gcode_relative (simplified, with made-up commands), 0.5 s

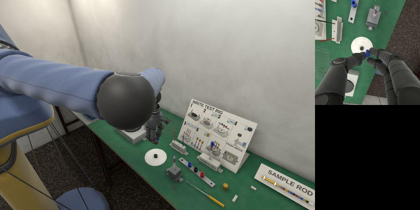R 574 -444 1000, -1 0 -100, -94 -34 1, 2, tips 0 -13 177, 15 13 179, -15 9 177. Base. Camera 183 -1046 1653, 48 70 -52, 80 -59 -5

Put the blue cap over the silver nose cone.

G91 G1 X22.5 Y-86.3 Z17.2 A0.0 B0.0 C-36.8 S0.0
